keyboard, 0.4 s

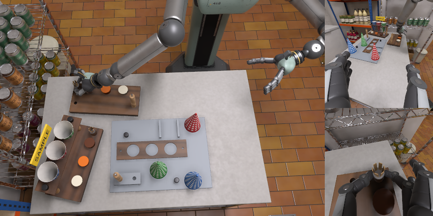R -415 1190 617, -75 65 16, 16 -6 98, 21, tips 0 -21 144, 23 77 145, 0 18 146, -23 79 145. L 414 995 568, -88 34 -33, -31 9 95, 126, tips 0 76 145, 23 -74 147, 0 -74 147, -23 -74 147. Base. Camera 1255, 0 92 39, 100 -1 0

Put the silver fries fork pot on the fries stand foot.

R> f3 x15
